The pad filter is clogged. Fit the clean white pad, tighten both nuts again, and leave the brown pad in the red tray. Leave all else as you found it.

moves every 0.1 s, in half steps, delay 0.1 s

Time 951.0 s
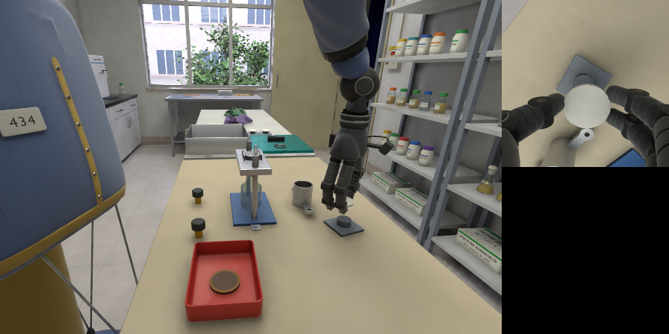C520 R555569391501600500430501429047t500464676i515534678m485535678e497433306

R418406534500532503500i500498500
R412412537500536503500t500504499
R408418538499538501500m500496499e473460494
R403424539499536501500e476462500
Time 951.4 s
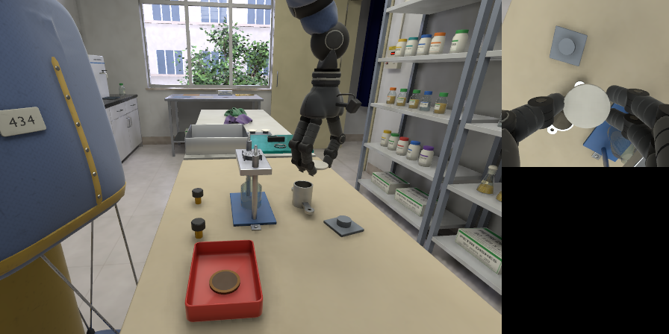C520 R537549398501600500414501449048t500464676i515534678m485535678e490423303

R397430542500536503500t500504499e479468503
R396448543500534503500e486480505
R397470542500530503500e495492513
R412498537500524503500t500505499m500495499e506506516
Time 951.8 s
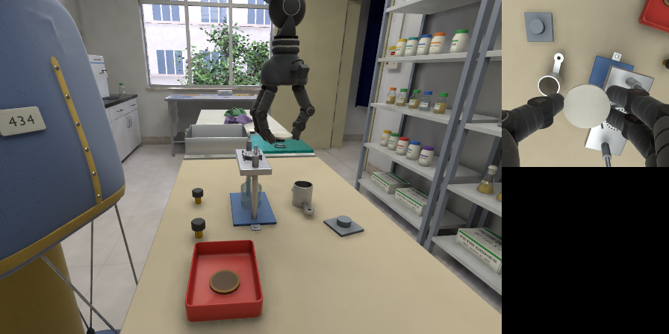C520 R515536406502600500404502473048t500464676i515534678m485535678e486417304

R436528528500518503500i500497499e518522516
R462544518500512503500
R482544510500510503500
R493530504
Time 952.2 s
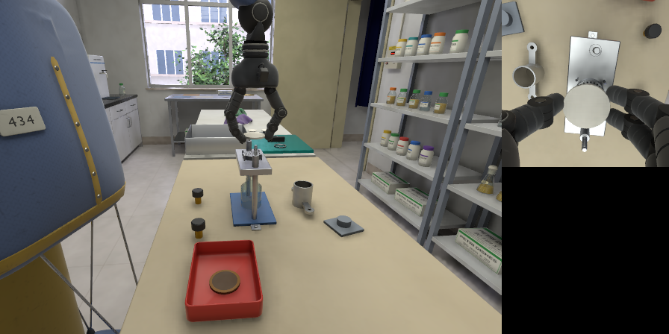C520 R503542411501600500401501486048t500464676i515534678m485535678e490422307

R496514501
Rt500506499
hold
hold
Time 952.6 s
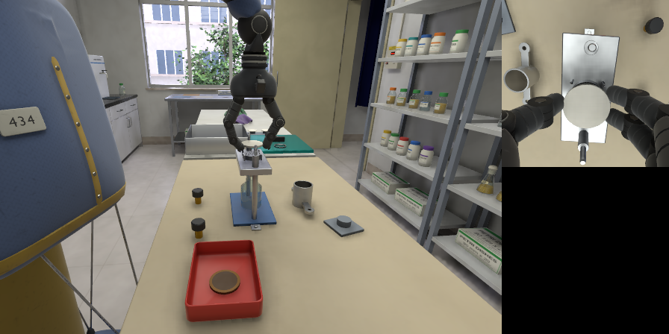C520 R503545411500600500401500487048t500464676i515534678m485535678e491423307

R499508501
R499518501
R499520501
R499518501
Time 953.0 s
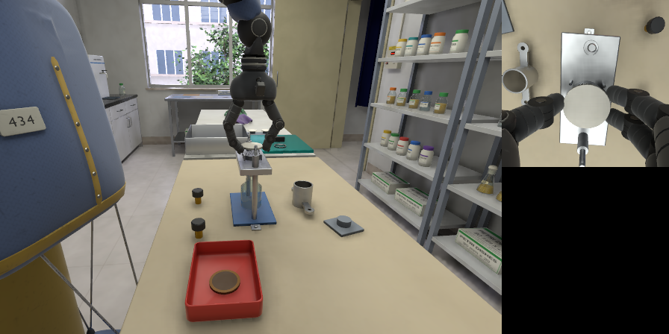C520 R503548411500600500401500487048t500464676i515534678m485535678e492425308

R497514503
R497510503
R499504501
hold
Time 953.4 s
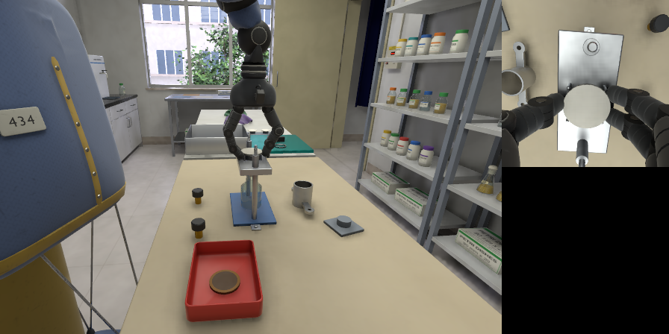C520 R502551411500600500401500487048t500464677i515534678m485535678e493427308

hold
R500502503
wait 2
Rt500503500i500498500m500498500
R499500501t500499500i500499500m500499500
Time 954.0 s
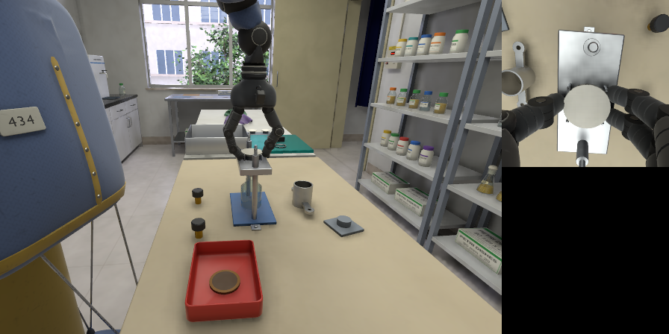C520 R503551411499600500401499487048t500464677i515534678m485535678e493427308

Rt500498500i500502500m500502500
Rt500497500i500503500m500503500
Rt500497500i500505500m500505500
R499496501t500493499i500509500m500509500
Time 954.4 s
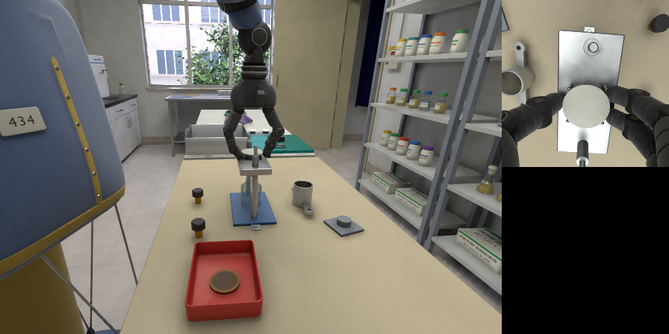C520 R503551411500600500401500487052t500462677i515535677m485536677e493427308

R499484501t500494500i500510501m500510501
R499468501i500506501m500505501
R500458503i500502500m500501500
R504454504e482474498
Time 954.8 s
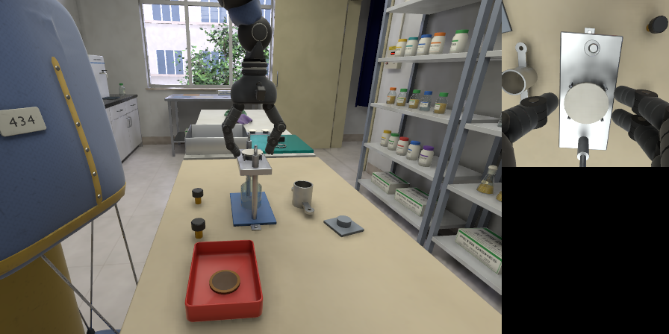C520 R503546411500600500401500487067t500456677i515544678m485545678e491424307

R531458510e486476505
R560462516m500499500
R590480521
R605504526
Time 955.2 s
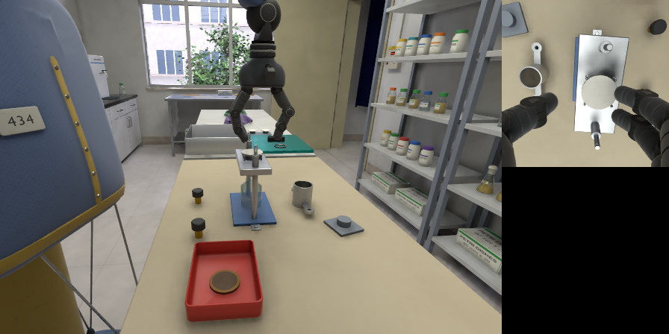C520 R512538413500600500401500487066t500455677i515544678m485544678e489421311

R605538526
R592566521e530548545
R569586516e534556534
R545594511e534562523
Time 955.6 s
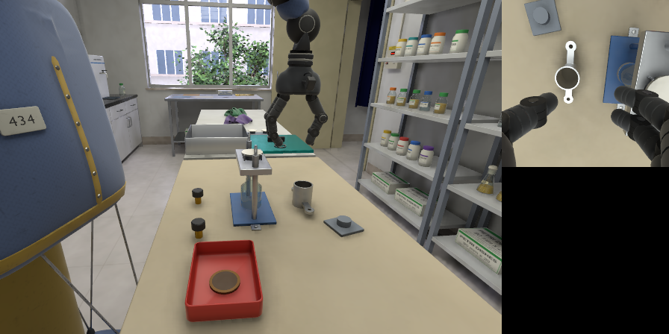C520 R534548418499600499401499487066t500455677i515544678m485543678e495430321

R525586507e531556513
R510570502e524546505
R501552501e517534501
R499536501
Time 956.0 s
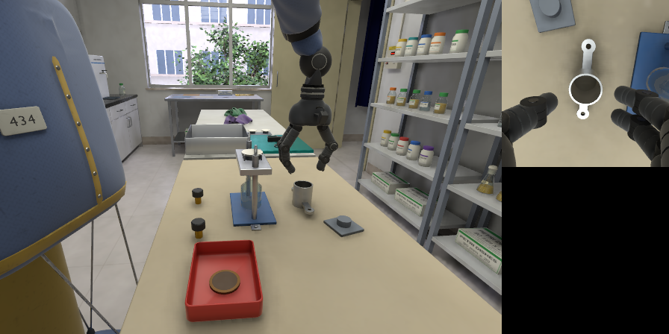C520 R540566419499600499401499487066t500455677i515544678m485543678e500440324

R499516501
R497504500
hold
hold
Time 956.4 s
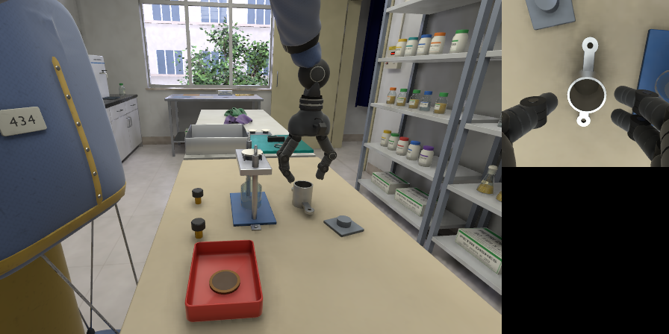C520 R539570419500600500401500487066t500455677i515544678m485543678e501442324

R499514499500502500500
R500530497
R500536497501502499500
R499534501
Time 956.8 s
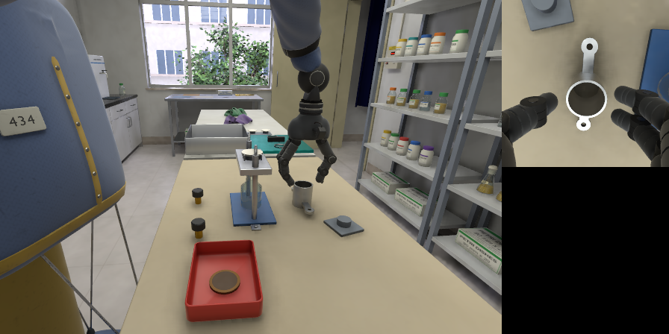C520 R540574418500600500401500488066t500455677i515544678m485543678e503445323

R499528501500500500500
R497520500
R497510500
hold
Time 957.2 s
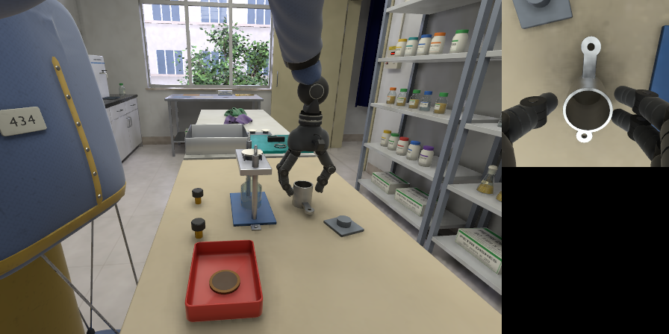C520 R540580418500600500401500488066t500455677i515544678m485543678e504449324

hold
hold
Rt500509500i500492500m500492500
Rt500512500i500488500m500488500
Rt500512500i500488500m500488500
